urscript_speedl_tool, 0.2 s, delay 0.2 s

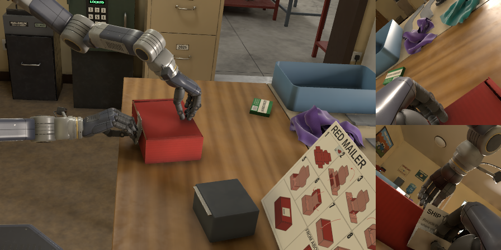R -111 632 1056, 77 61 19, 59 -79 15, 0, tips 17 47 118, 21 56 124, 4 58 123, -12 59 121, -28 60 109. L 46 583 1103, 1 100 -1, -97 0 -25, 3, tips 15 -37 124, 21 -55 125, 4 -55 125, -12 -56 121, -28 -59 109. Base. Camera 675, 4 49 87, 100 -9 0

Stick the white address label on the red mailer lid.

speedl(in_tool([0.000, 0.000, 0.000, 0.00, 0.00, 0.00]), a=5) # right
rq_move(255) # right
set_thumb([0.000, 0.007, -0.002]) # right
set_index([0.001, -0.007, -0.001]) # right
set_middle([0.000, -0.007, 0.001]) # right
set_ring([0.000, 0.000, 0.000]) # right
set_little([0.000, -0.005, 0.000]) # right
speedl(in_tool([0.000, 0.000, 0.000, 0.00, 0.00, 0.00]), a=5) # left
rq_move(236) # left
set_thumb([0.000, 0.000, 0.000]) # left
set_index([0.000, 0.000, 0.000]) # left
set_middle([0.000, 0.000, 0.000]) # left
set_ring([0.000, 0.000, 0.000]) # left
set_little([0.000, 0.000, 0.000]) # left
set_base([0.000, 0.000, 0.00])
